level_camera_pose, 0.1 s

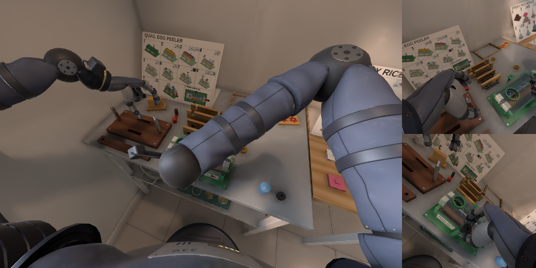R -26 425 220, 0 100 1, 22 -1 98, 19, tips 15 29 125, 24 63 126, 6 63 125, -11 43 56, -22 42 50. L -179 349 381, 37 91 -21, -51 0 -86, 64, tips 15 -7 124, 24 -86 125, 7 -86 126, -10 -40 66, -22 -39 59. Base. Head 6 52. Camera 542, 0 79 61, 100 0 0
R493606305500600501522499598019t500500500i500500500m500500500r500500500l500500500 L455587345537591479449500414064t500500500i500500500m500500500r500500500l500500500 B500500500 E500500

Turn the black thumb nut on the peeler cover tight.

R494606305500600501522499598004t502507498i500495498m500497499l501500501 L455587345537591479449500414065t499500500r500499499
